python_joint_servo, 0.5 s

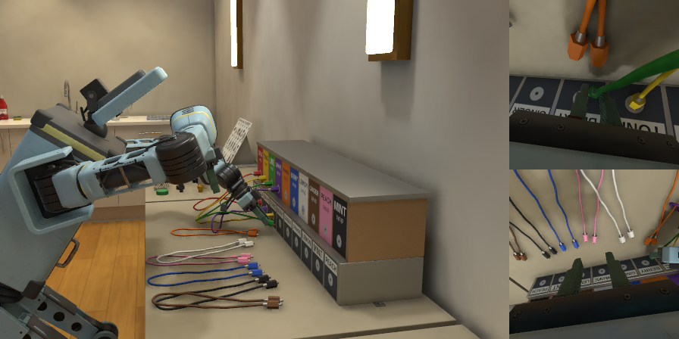R joints 139 30 -81 112 -86 98 -98, 481 -95 230, 27 1 -96, -1 100 1, 38. L joints 123 34 -102 92 56 -49 56, 687 135 49, 62 -20 -76, 31 95 0, 19. Torso joints 308. Base. Camera 309 -1543 557, 19 96 -19, 98 -20 -1
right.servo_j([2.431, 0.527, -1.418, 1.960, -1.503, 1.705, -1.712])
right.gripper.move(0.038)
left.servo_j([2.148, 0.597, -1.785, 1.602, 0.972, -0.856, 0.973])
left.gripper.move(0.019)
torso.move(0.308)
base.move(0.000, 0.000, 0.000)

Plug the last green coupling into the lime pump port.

right.servo_j([2.429, 0.528, -1.420, 1.963, -1.505, 1.703, -1.710])
left.servo_j([2.242, 0.806, -1.729, 1.875, 0.738, -1.036, 1.269])
left.gripper.move(0.000)
torso.move(0.309)
